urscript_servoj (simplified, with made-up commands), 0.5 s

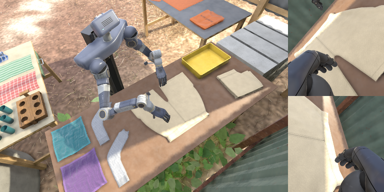R joints 49 65 -64 91 52 -75 2, 589 -241 930, 10 -11 -99, 92 40 5, 84, tips 15 -2 125, 21 96 125, 4 97 125, -12 97 122, -28 98 106. L joints 34 39 -54 118 44 -97 2, 419 71 911, 0 1 -100, -71 71 1, 80, tips 15 0 125, 21 -96 126, 4 -95 126, -12 -96 122, -28 -96 107. Torso joints 520. Base. Camera 791 -654 1959, -33 43 -84, 86 50 -9
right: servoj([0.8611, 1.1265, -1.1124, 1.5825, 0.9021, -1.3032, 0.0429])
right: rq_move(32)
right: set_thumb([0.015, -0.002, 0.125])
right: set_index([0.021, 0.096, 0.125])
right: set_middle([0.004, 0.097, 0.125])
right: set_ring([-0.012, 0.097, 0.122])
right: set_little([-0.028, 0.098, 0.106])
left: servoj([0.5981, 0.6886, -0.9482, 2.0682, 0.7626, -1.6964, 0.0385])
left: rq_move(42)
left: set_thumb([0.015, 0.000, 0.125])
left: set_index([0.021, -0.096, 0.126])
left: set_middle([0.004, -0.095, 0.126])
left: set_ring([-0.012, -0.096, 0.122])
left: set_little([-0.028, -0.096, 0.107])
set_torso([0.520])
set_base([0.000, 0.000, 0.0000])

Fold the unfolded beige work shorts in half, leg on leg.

right: servoj([0.8607, 1.1263, -1.1108, 1.5811, 0.9028, -1.3024, 0.0416])
right: rq_move(28)
right: set_thumb([0.015, -0.003, 0.124])
right: set_index([0.021, 0.097, 0.125])
right: set_middle([0.004, 0.098, 0.125])
right: set_little([-0.028, 0.097, 0.106])
left: servoj([0.6007, 0.6865, -0.9446, 2.0649, 0.7698, -1.6927, 0.0328])
left: rq_move(39)
left: set_thumb([0.015, 0.001, 0.125])
left: set_index([0.021, -0.095, 0.125])
left: set_little([-0.028, -0.098, 0.106])
set_base([0.000, 0.000, -0.0002])
